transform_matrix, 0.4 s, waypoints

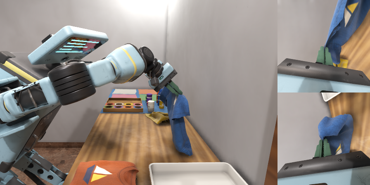R 704 -140 290, 74 12 -66, -67 13 -73, 3. L 709 130 288, 74 -12 -66, -67 -13 -73, 2. Base. Camera 513 -883 455, 4 98 -22, 100 -3 2
right matrix: -0.004 -0.668 0.744 0.704 -0.984 0.135 0.116 -0.140 -0.178 -0.732 -0.658 0.290; gripper: 0.003
left matrix: 0.000 -0.671 0.742 0.709 -0.985 -0.130 -0.117 0.130 0.175 -0.730 -0.660 0.288; gripper: 0.002
base: 0.000 0.000 0.000

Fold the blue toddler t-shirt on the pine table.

right matrix: -0.012 -0.683 0.730 0.672 -0.984 0.138 0.114 -0.142 -0.179 -0.717 -0.674 0.254; gripper: 0.000
left matrix: 0.003 -0.684 0.729 0.676 -0.984 -0.131 -0.118 0.131 0.176 -0.717 -0.674 0.251; gripper: 0.000
